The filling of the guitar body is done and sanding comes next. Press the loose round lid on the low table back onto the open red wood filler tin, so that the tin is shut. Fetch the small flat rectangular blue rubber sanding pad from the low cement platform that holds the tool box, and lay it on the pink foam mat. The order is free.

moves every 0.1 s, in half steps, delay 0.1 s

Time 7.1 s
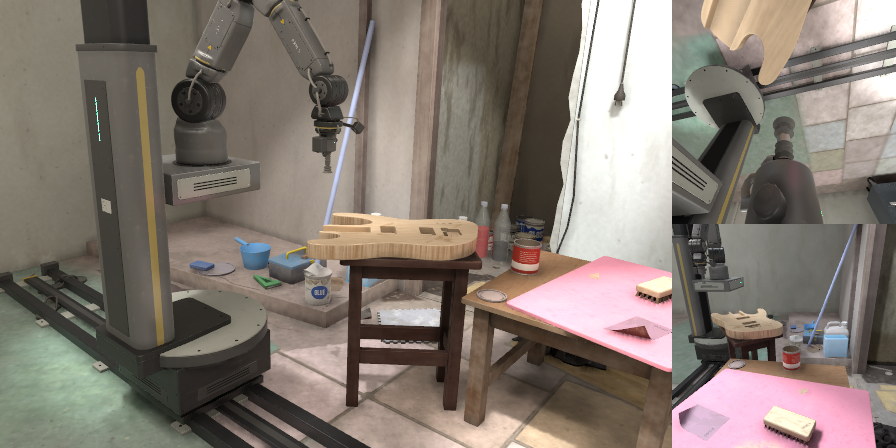C516 R496560583500600500575500434040e446447617

hold
B500502500
B500509500
B500518500
B500527500
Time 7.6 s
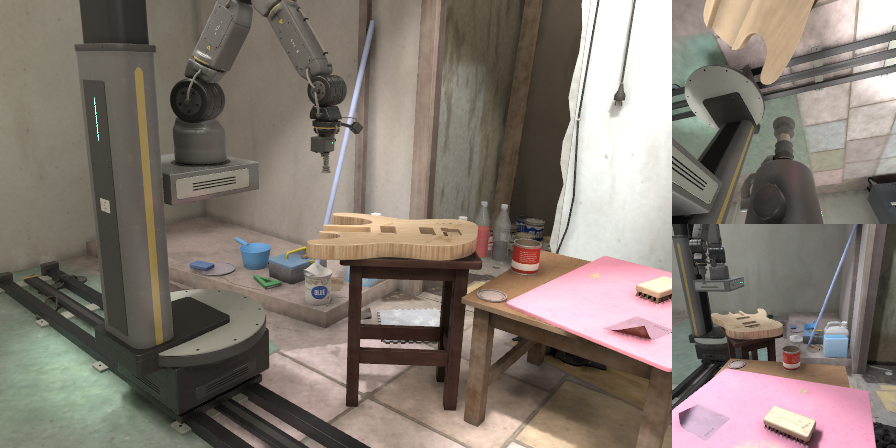C516 R494560585500600500575500434040e445447618

B500535500
B500542500
B500549500
B500555500
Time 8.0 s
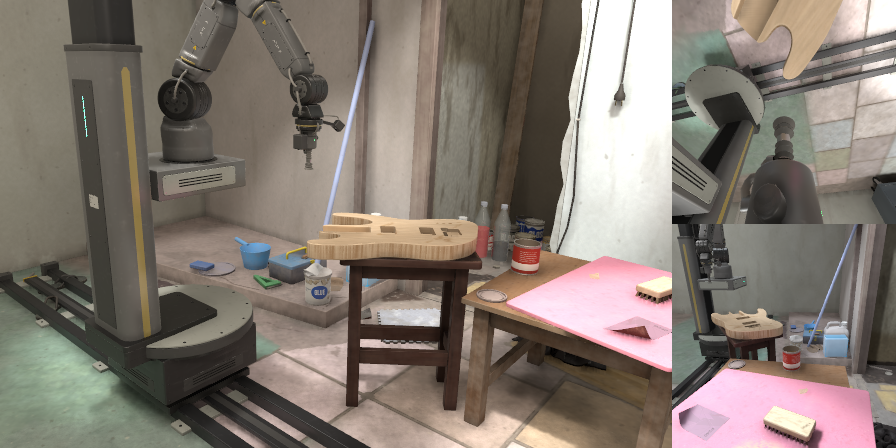C516 R482560596500600500575500434040e434447628

B500559500
B500563500
B500566501
B500568501
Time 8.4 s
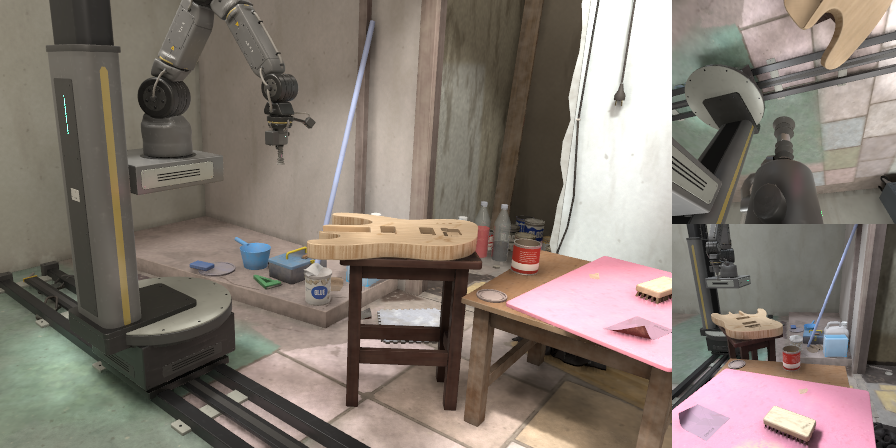C516 R461560614500600500575500434040e414447645

B500568500
B500567500
B500565500
B500563500
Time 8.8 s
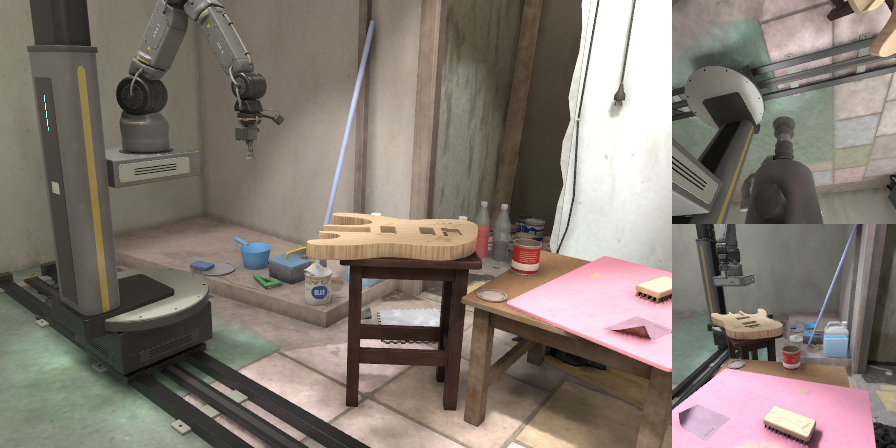C516 R436560636500600500575500434040e386447670

B500558500
B500553500
B500547500
B500541500
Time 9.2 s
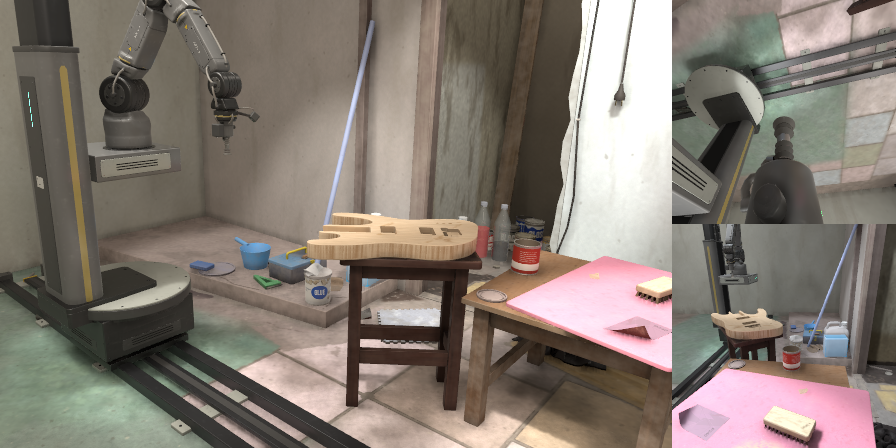C516 R419560651500600500575500434040e371447682

B500533500
B500525500
B500516500
B500507500
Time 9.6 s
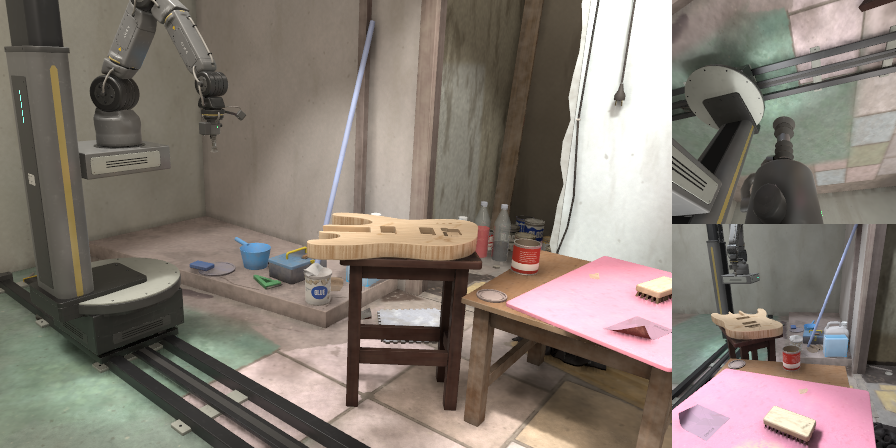C516 R409560660500600500575500434040e360447693

hold
hold
hold
hold
hold
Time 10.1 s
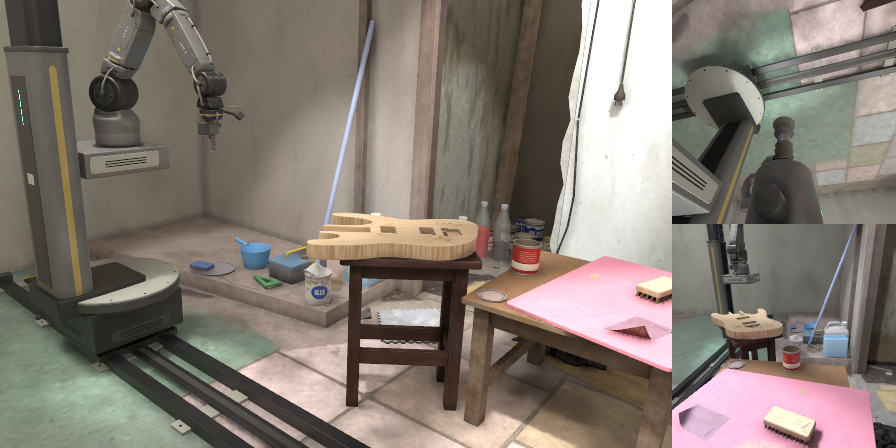C516 R408560660500600500575500434040e358447694

R500506500
R500514500e500514500
R500524500e497526500
R500530500e496534501
R500536500e499538501
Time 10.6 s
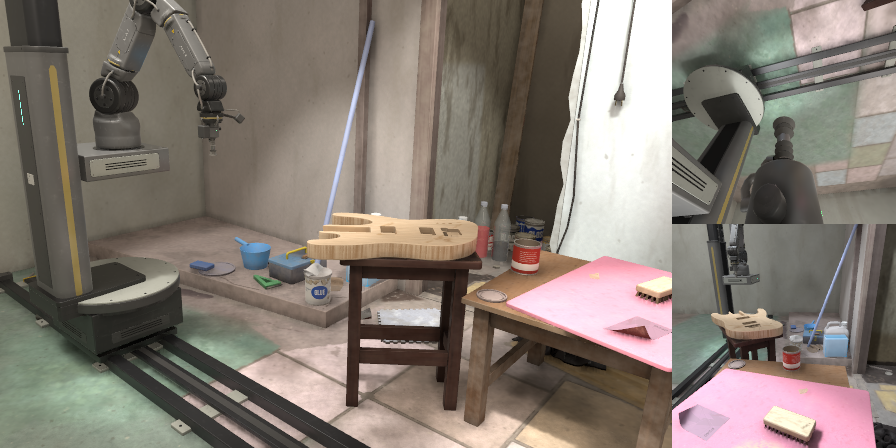C516 R408564660500600500575500434040e359450694

R500544500e503542500
R500552500e509544497
R500548500e506542497
R500540500e500538500
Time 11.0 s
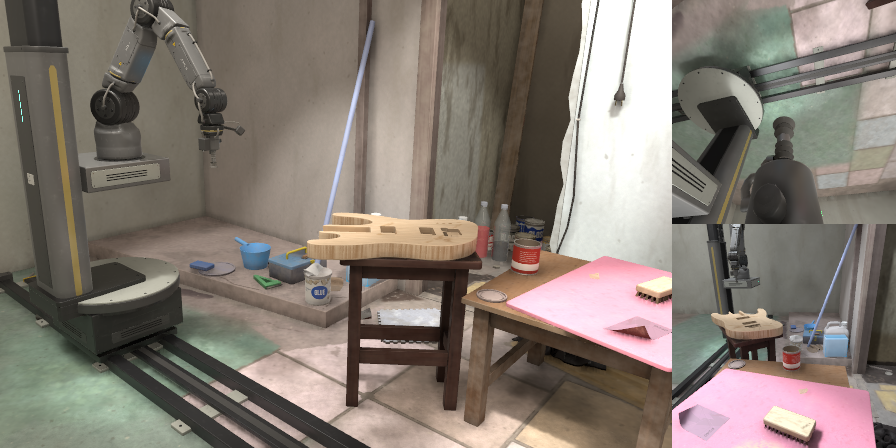C516 R408575660500600500575500434040e360462693

R500536500e499538501
R500538500e500540500
R500538500e499540499
R500540500e499540499
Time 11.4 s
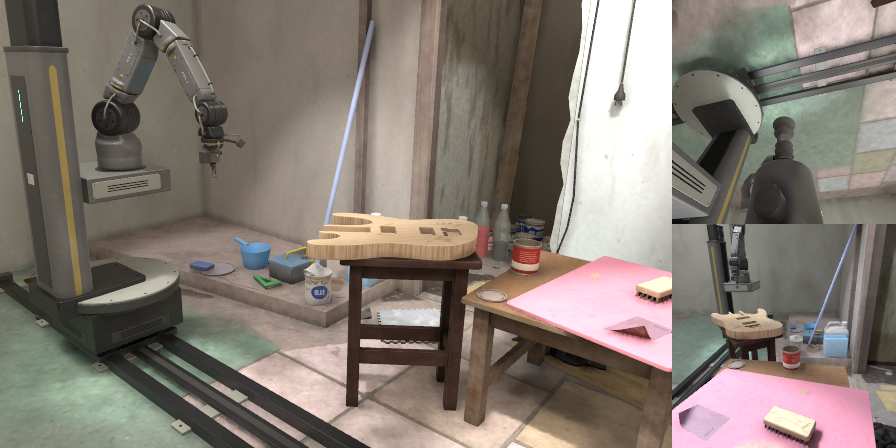C516 R408583660500600500575500434040e360468693

R500542500e500540500
R500540500e500540500
R500536500e499538501
R501538499e500540500
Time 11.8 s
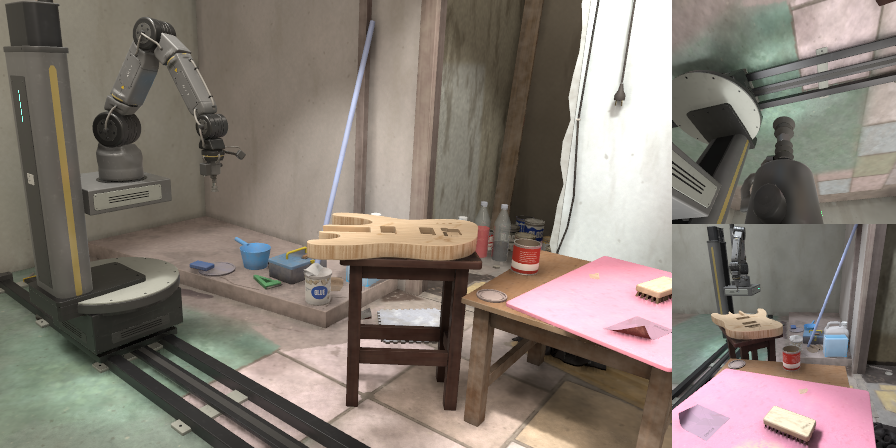C516 R408592660500600500575500434040e360478693

R501540499e500540500
R500542500e500540500
R499538501e499538501
R500540500e500538500
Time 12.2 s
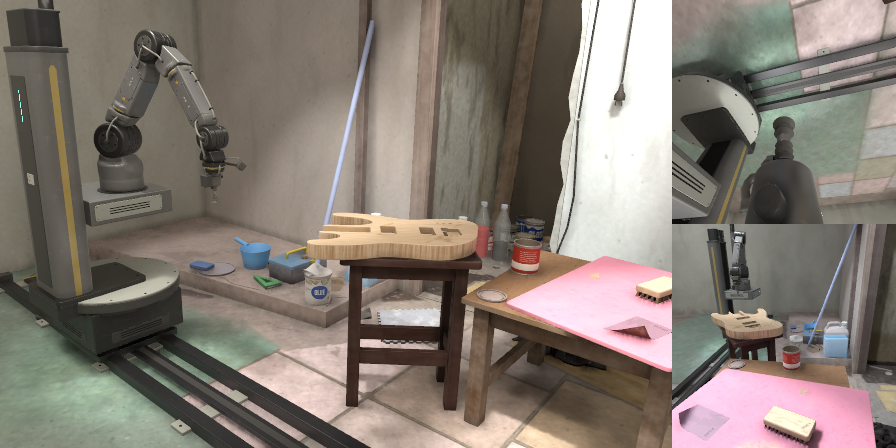C516 R408601660500600500575500434040e360487693

R500538500e500538500
R500538500e499538501
R500538500e499540501
R500540500e500540500
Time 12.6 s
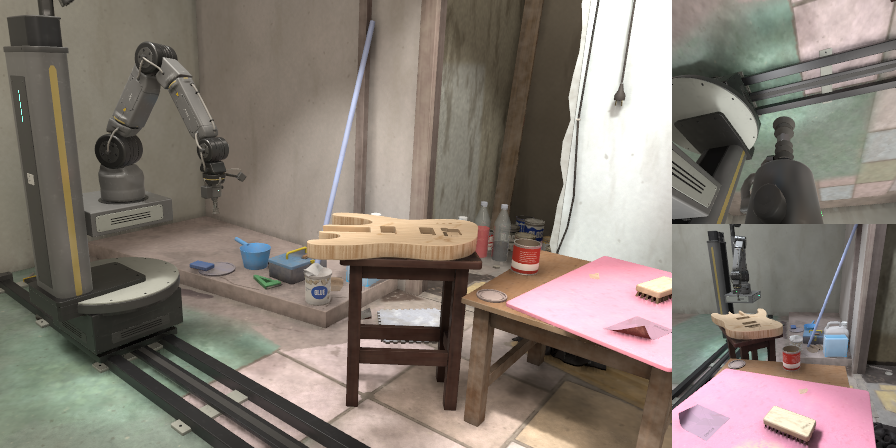C516 R408610660500600500575500434040e360498693

R500538500e500538500
R500538500e500538500
R500538500e500538500
R500538500e500538500
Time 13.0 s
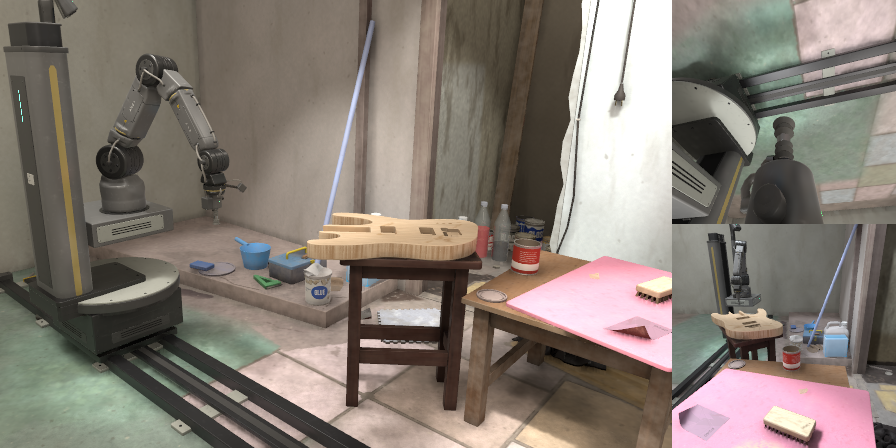C516 R408619660500600500575500434040e360506693

R500538500e500538500
R500534500e496536501
R500524500e491534503
R500514500e493522501
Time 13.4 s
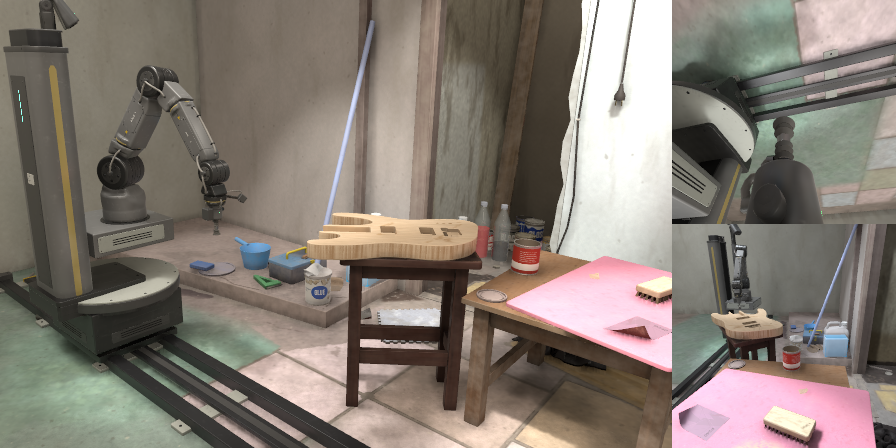C516 R408626660500600500575500434040e359512693

R500508500e499510501
hold
hold
R498502521500498500500
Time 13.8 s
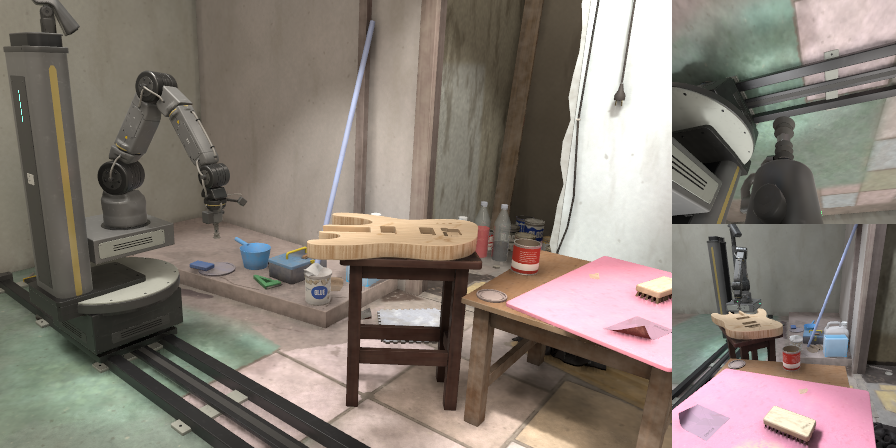C516 R408628660500600500575500434040e358515694

R497504544
R495506565500496500500
R493508580
R491510593500496500500
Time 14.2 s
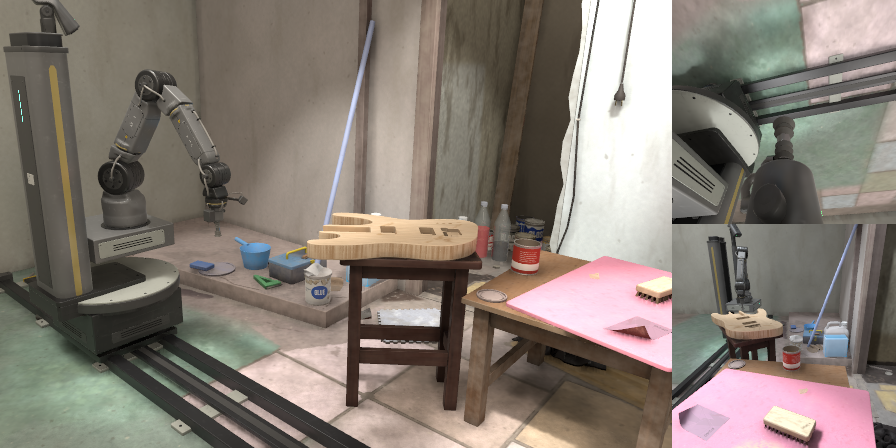C516 R407629671500600500577500436040e356514699

R490510602500496500500
R490510604500496500500
R492510606500496500500
R489510606501496501500
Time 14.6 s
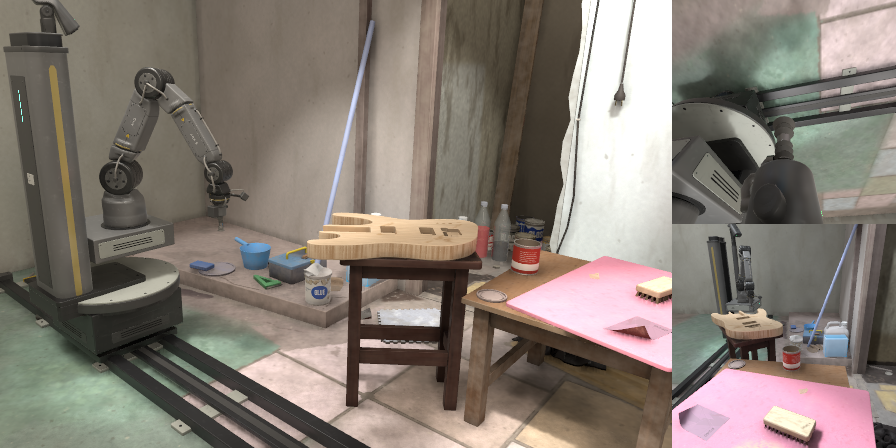C516 R406631691500600499578499438040e354512705

R488512604501494501500
R485512604500494500500
R482514604501494499500
R481516603501496499500
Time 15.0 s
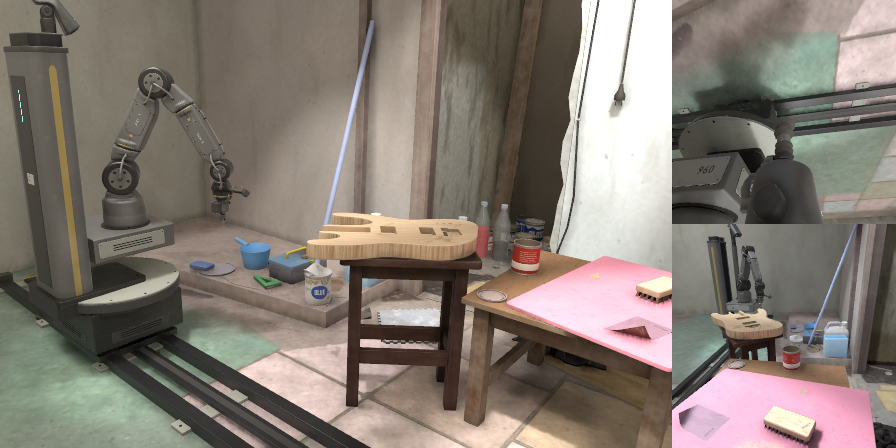C516 R402634718500600499581500442040e352513715

R478516602501496501500
R475516602501494501500
R471518601500494500500
R469520599500494500500
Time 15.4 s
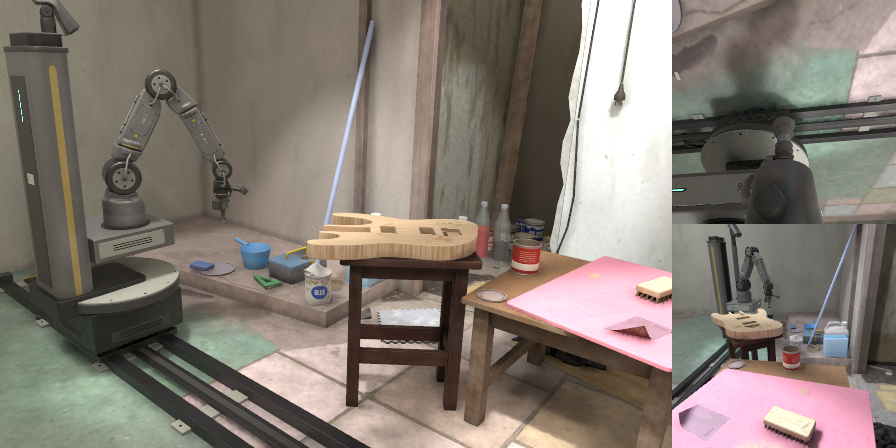C516 R398637738500600500583500444040e353514722

R468522598501494499500
R464522596501494499500
R460522595500494500500
R458526593501494501500
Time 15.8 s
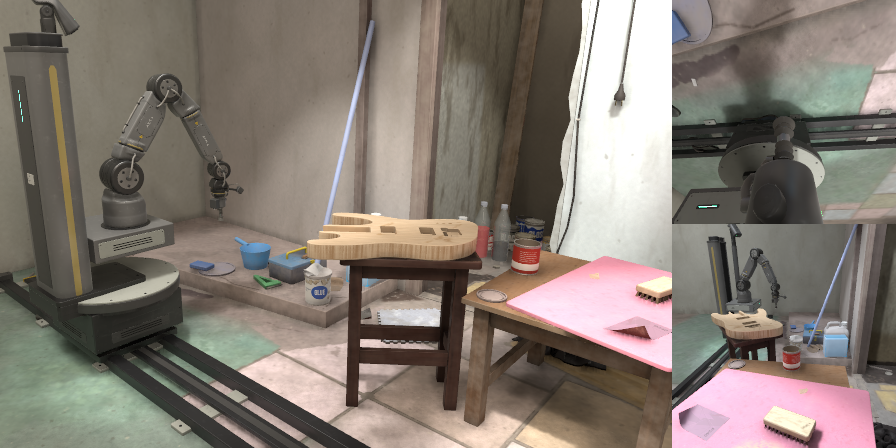C516 R389642762500600499586499449040e352519737

R455526593501494501500
R453526590500494500500
R451528589501496499500
R451530589501496499500
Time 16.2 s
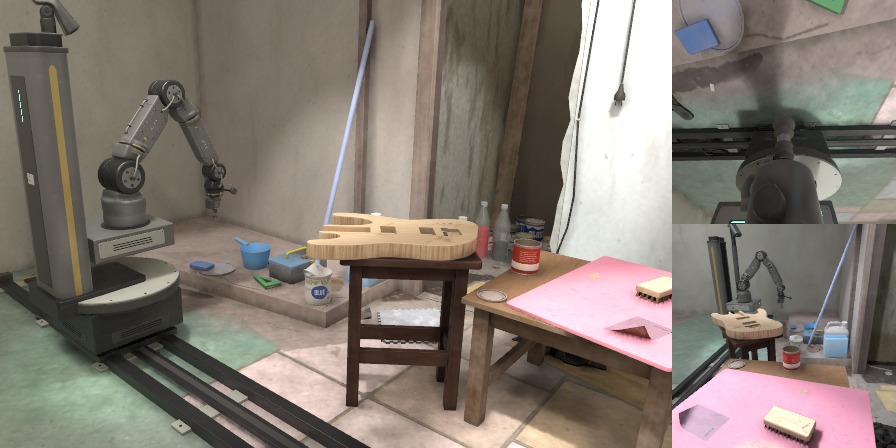C516 R380647780500600499588500452040e350523747

R449532589500494500500
R449536586501494501500
R449540583501494501500
R450546582500494500500
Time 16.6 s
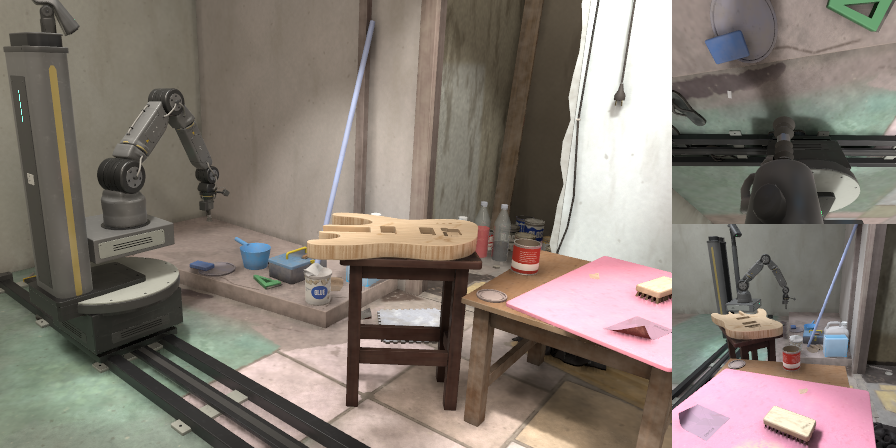C516 R367656803500600500590500456040e344534763

R453550579
R455558575501496499500
R458566569503494500500
R465578560
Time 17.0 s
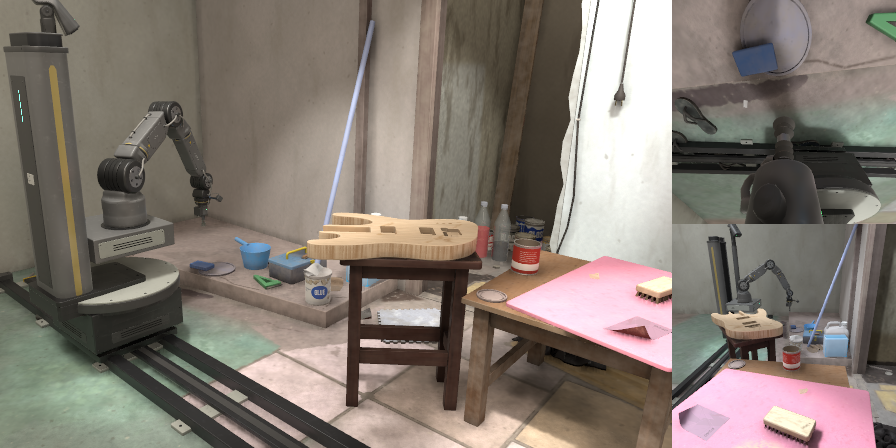C516 R358666818500600499591500459040e340544772

R471584548500496500500
R479580533500496500500
R489568518501496499500
R497552508503496500500
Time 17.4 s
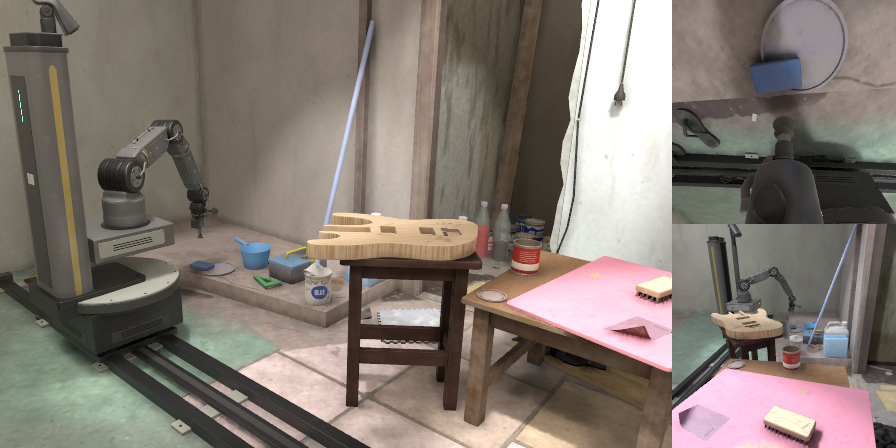C516 R352684829500600499592500462040e337562782

R500538503
R500524500500498500500
R500514500
hold
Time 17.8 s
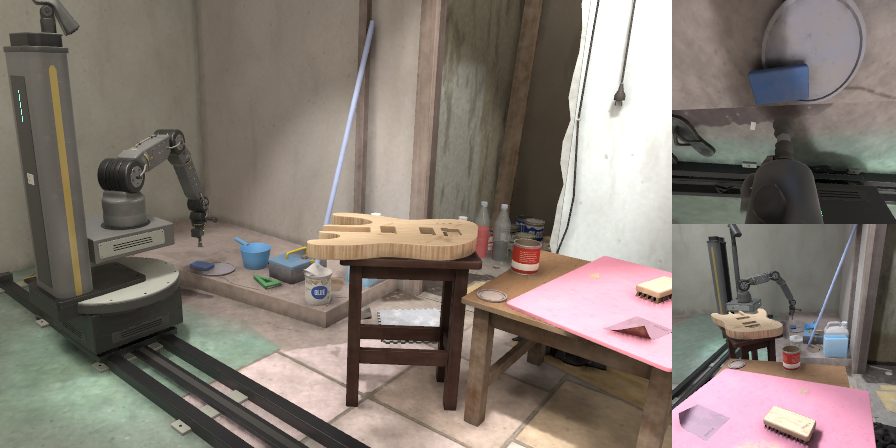C516 R351693830500600500593500464040e337570784

R501502499
hold
hold
hold
R500518503
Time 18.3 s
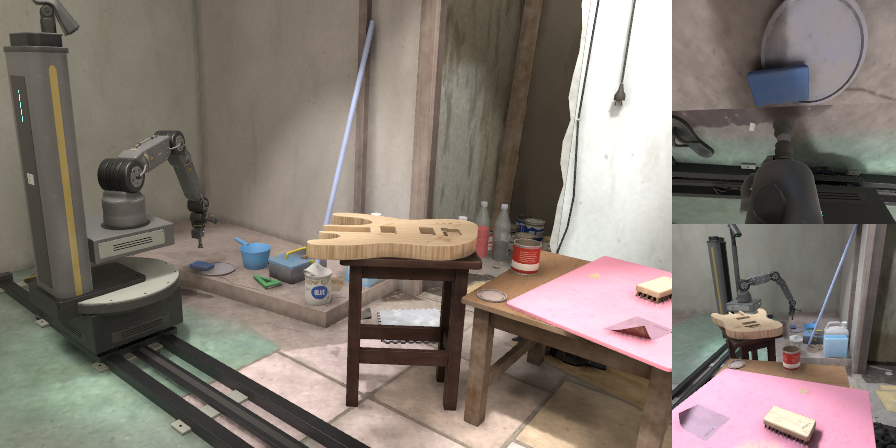C516 R351694830500600500593500464040e338571784

R500540508
R500556511
R501562510
R501558507
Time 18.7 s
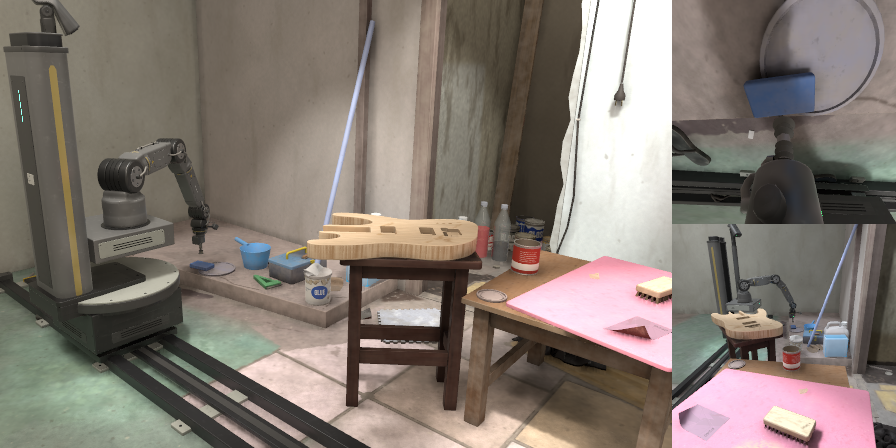C516 R351703831500600499593500464040e338579785

R500546506500500500460
R501532504
R501524501
R500516500
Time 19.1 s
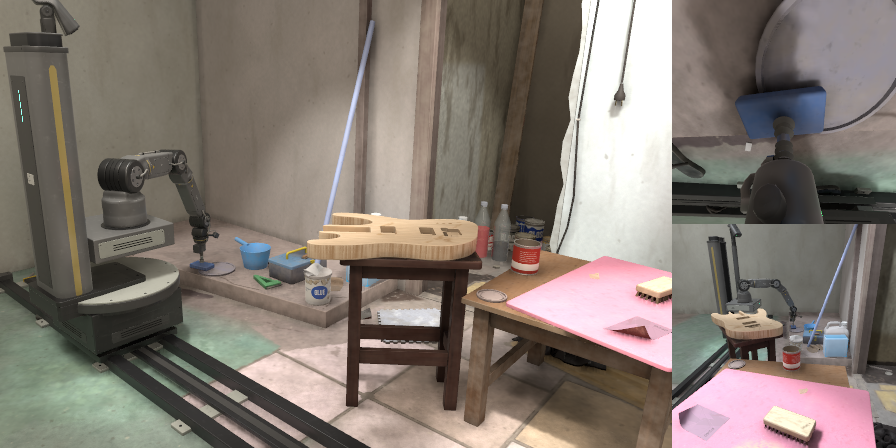C516 R351713833500600499593500464000e338591786

R500512500
hold
R500502500
hold
hold
